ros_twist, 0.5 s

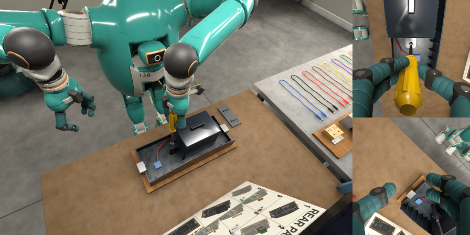R 337 -316 295, 0 0 -100, -70 72 0, 40, tips 0 -29 145, 12 28 147, -12 28 146. L 453 -65 269, 1 -1 -100, 100 -5 1, 12, tips 0 15 144, 12 -10 145, -12 -17 146. Base. Camera 704 -227 742, -46 31 -83, 47 88 6

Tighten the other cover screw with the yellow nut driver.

right_twist: {linear: {x: 0.000, y: 0.000, z: 0.000}, angular: {x: 0.00, y: 0.00, z: 0.00}}
right_gripper: {position: 0.040}
right_thumb: {thumb_x: 0.000, thumb_y: 0.000, thumb_z: 0.000}
right_index: {index_x: 0.000, index_y: 0.000, index_z: 0.000}
right_middle: {middle_x: 0.000, middle_y: 0.000, middle_z: 0.000}
left_twist: {linear: {x: 0.002, y: -0.005, z: -0.003}, angular: {x: 0.03, y: -0.02, z: -2.21}}
left_gripper: {position: 0.000}
left_thumb: {thumb_x: 0.000, thumb_y: 0.002, thumb_z: 0.002}
left_index: {index_x: 0.000, index_y: -0.003, index_z: 0.002}
left_middle: {middle_x: 0.000, middle_y: 0.000, middle_z: 0.000}
cmd_vel: {linear: {x: 0.000, y: 0.000}, angular: {z: 0.000}}
